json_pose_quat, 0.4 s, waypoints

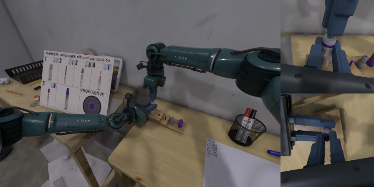R 569 -68 117, -1 0 -100, 86 -52 -1, 11. L 568 -70 74, 61 -78 -10, -79 -62 0, 18. Base. Camera 118 -1 441, 83 -1 -55, -2 -100 0
{"right": {"position": [0.569, -0.068, 0.117], "rotation": [0.004, -0.871, -0.492, 0.004], "gripper": 0.011}, "left": {"position": [0.568, -0.070, 0.074], "rotation": [0.293, 0.668, -0.325, 0.601], "gripper": 0.018}, "base": [0.000, 0.000, 0.000]}

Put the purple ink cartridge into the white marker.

{"right": {"position": [0.570, -0.068, 0.117], "rotation": [0.002, -0.871, -0.492, 0.001], "gripper": 0.032}, "left": {"rotation": [0.293, 0.667, -0.325, 0.603], "gripper": 0.000}}
